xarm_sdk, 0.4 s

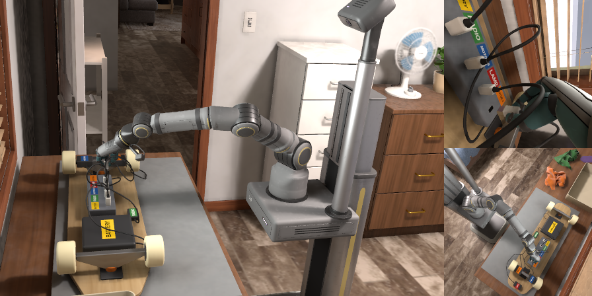R 675 -94 115, 0 -52 -85, 100 -1 1, 3, tips 13 28 104, 13 50 105, 5 38 53. Base. Camera 768 1495 842, -27 -88 -38, -96 26 8
arm.set_servo_cartesian([675.2, -94.2, 114.6, 179.6, 31.6, 89.3])
arm.set_gripper_position(32)
arm.move_thumb(13.4, 28.3, 103.9)
arm.move_index(13.1, 50.2, 105.0)
arm.move_middle(5.2, 37.6, 52.7)
base.move(0.0, 0.0, 0.0)

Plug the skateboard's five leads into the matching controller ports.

arm.set_servo_cartesian([679.4, -96.8, 101.7, 179.8, 32.1, 89.4])
arm.set_gripper_position(0)
arm.move_thumb(14.9, 43.5, 98.8)
arm.move_index(15.8, 34.3, 98.8)
arm.move_middle(5.2, 37.7, 52.6)
base.move(0.1, -0.2, 0.0)
